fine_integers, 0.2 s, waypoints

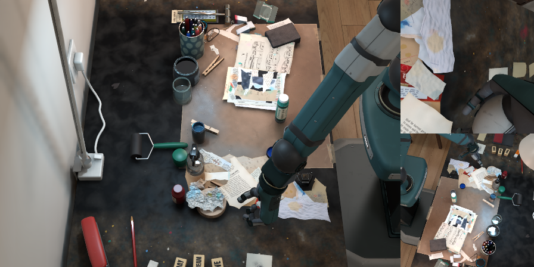R 464 279 39, 61 -28 -74, -27 81 -53, 16, tips 15 25 124, 15 68 126, 6 44 75. Camera 537 871 1384, 2 -51 -86, -100 -1 -2
46441,27877,3906,-5807,24231,-5954,1550,1463,2522,12433,1503,6789,12567,636,4356,7458

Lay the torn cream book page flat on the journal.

47473,25341,2495,-5227,24430,-6173,1543,1472,2508,12436,1481,6829,12570,625,4355,7406
